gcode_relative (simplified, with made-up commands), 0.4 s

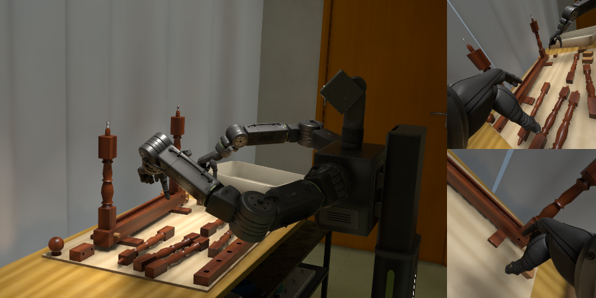R 618 -175 132, 6 10 -99, 98 20 8, 46, tips 13 0 105, 13 82 106, 5 36 62, -8 34 55, -18 33 50. L 494 361 237, -1 -40 -92, -77 59 -24, 81, tips 12 11 103, 19 -88 105, 5 -89 105, -8 -33 56, -18 -33 50. Base. Camera -301 1755 658, 39 -90 -19, -91 -41 4

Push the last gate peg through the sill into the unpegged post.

T1 G91 G1 X64.3 Y-37.4 Z-20.5 A0.5 B-0.3 C0.0 S19.8
T1 M100 (thumb) 0.0 13.8 0.3
T1 M100 (index) 0.1 -13.8 0.7
T2 G91 G1 X0.0 Y-0.3 Z0.1
